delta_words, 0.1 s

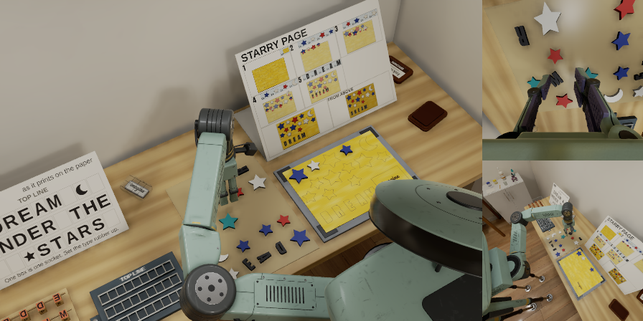R -96 1233 831, 1 100 0, 34 0 -94, 43. Base. Camera 2147, -4 80 60, 100 5 0

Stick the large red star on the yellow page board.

R left 44 down 6 near 17 cw 1 tipleft 1
